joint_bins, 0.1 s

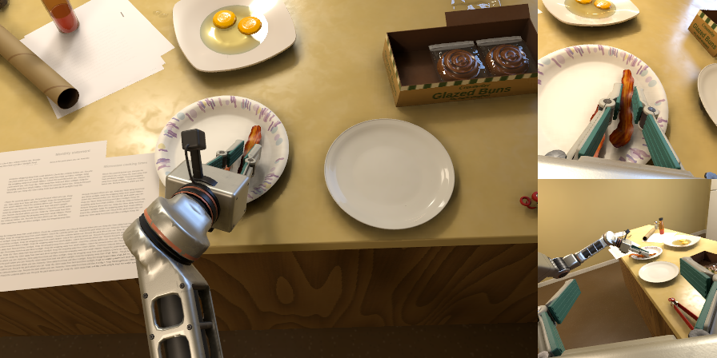R joints 33 31 -33 142 -132 60 -14, 404 23 272, 27 96 -11, 96 -28 0, 144. L joints 14 51 7 81 -117 64 -56, 661 592 29, 79 -29 -55, -34 -94 0, 18. Torso joints 322. Camera 218 521 716, 49 4 -87, -1 -100 -6

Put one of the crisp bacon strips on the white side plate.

128 128 128 128 128 128 128 255 129 130 128 134 129 133 128 31 128
